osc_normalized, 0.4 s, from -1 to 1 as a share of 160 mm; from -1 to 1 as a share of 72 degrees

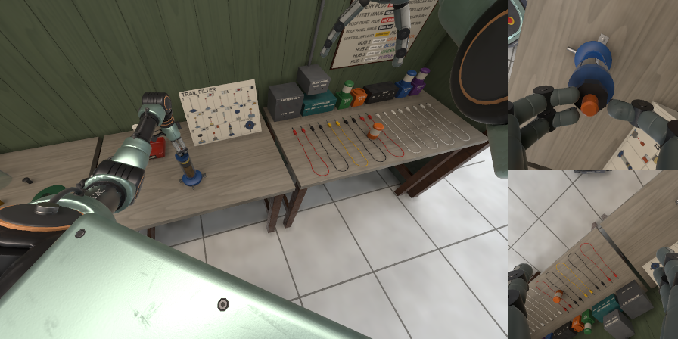R 623 -19 670, 0 0 -100, 0 100 0, 126, tips 0 -75 146, 12 74 147, -12 74 147. L 532 539 224, -1 -1 -100, 50 87 -1, 26, tips 0 22 129, 12 -21 131, -12 -21 131. Base. Camera 124 29 865, 54 21 -81, 37 -93 0

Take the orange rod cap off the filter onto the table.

[0.000, 0.000, 0.000, 0.000, 0.000, 0.000, -1.00, 0.000, 0.000, 0.000, 0.000, 0.000, 0.000, 0.000, 0.000, 0.000, -0.002, 0.004, -0.019, -0.001, 0.001, -0.001, 0.62, 0.000, -0.011, 0.001, 0.000, 0.016, -0.001, 0.000, 0.016, -0.001, 0.000, 0.000, 0.000]
